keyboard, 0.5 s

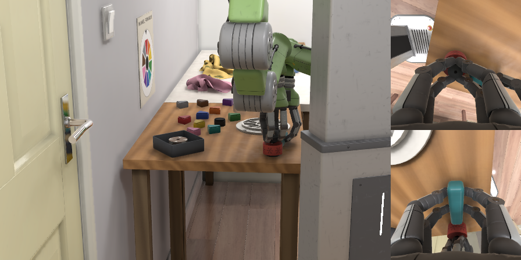R 251 570 1888, -7 98 -19, 94 0 -34, 20, tips 19 -18 146, 18 19 146, -18 19 145, -18 -18 145. L 212 537 1778, 0 100 0, -21 0 98, 0, tips 19 5 146, 18 -7 146, -18 -7 145, -18 6 146. Base. Camera 591, 0 28 96, 100 2 0

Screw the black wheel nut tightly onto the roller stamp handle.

R> x15 L> e19 z29 thumb -1 21 4 index 0 -26 5 middle 0 -22 5 ring 0 25 5
